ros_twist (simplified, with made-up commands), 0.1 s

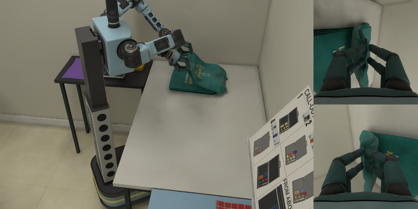R 497 -10 177, 68 -44 -58, -49 31 -81, 0, tips 18 -11 129, 19 5 128, -19 9 129, -19 -8 129. L 605 159 177, 69 -44 -58, 49 -31 81, 1, tips 18 11 129, 19 -6 127, -19 -7 128, -19 10 130. Base. Camera -339 -1612 1270, 29 74 -61, 93 -38 -3

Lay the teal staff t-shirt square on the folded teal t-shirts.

right_twist: {linear: {x: -0.049, y: 0.034, z: -0.056}, angular: {x: 0.04, y: 0.06, z: 0.00}}
right_gripper: {position: 0.000}
right_thumb: {thumb_x: 0.000, thumb_y: 0.000, thumb_z: 0.000}
right_index: {index_x: 0.000, index_y: 0.000, index_z: 0.000}
right_middle: {middle_x: 0.000, middle_y: 0.000, middle_z: 0.000}
right_ring: {ring_x: 0.000, ring_y: 0.000, ring_z: 0.000}
left_twist: {linear: {x: -0.047, y: 0.035, z: -0.060}, angular: {x: 0.06, y: 0.07, z: 0.00}}
left_gripper: {position: 0.001}
left_thumb: {thumb_x: 0.000, thumb_y: 0.000, thumb_z: 0.000}
left_index: {index_x: 0.000, index_y: 0.000, index_z: 0.000}
left_middle: {middle_x: 0.000, middle_y: 0.000, middle_z: 0.000}
left_ring: {ring_x: 0.000, ring_y: 0.000, ring_z: 0.000}
cmd_vel: {linear: {x: 0.000, y: 0.000}, angular: {z: 0.00}}
